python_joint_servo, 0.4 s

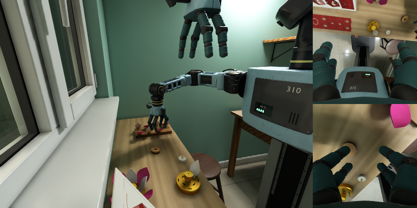R joints 85 85 -91 109 -92 84 -4, 408 -408 123, -1 2 -100, -89 -46 0, 51, tips 19 -34 131, 19 33 131, -19 33 131, -19 -33 131. L joints 155 -11 -134 47 -11 107 -47, 411 -29 512, 0 0 -100, 0 -100 0, 112, tips 19 66 131, 19 -66 131, -19 -66 131, -19 66 131. Torso joints 656. Base. Camera 631 314 498, -27 -92 -30, -96 29 -3
right.servo_j([1.477, 1.491, -1.594, 1.907, -1.598, 1.461, -0.061])
right.gripper.move(0.051)
right.move_thumb(0.019, -0.034, 0.131)
right.move_index(0.019, 0.033, 0.131)
right.move_middle(-0.019, 0.033, 0.131)
right.move_ring(-0.019, -0.033, 0.131)
left.servo_j([2.706, -0.197, -2.334, 0.821, -0.192, 1.873, -0.819])
left.gripper.move(0.112)
left.move_thumb(0.019, 0.066, 0.131)
left.move_index(0.019, -0.066, 0.131)
left.move_middle(-0.019, -0.066, 0.131)
left.move_ring(-0.019, 0.066, 0.131)
torso.move(0.656)
base.move(0.000, 0.000, 0.000)

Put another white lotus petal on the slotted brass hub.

right.servo_j([1.438, 1.449, -1.568, 1.543, -1.579, 1.441, 0.145])
right.move_index(0.019, 0.034, 0.131)
left.servo_j([2.708, -0.196, -2.334, 0.824, -0.192, 1.873, -0.819])
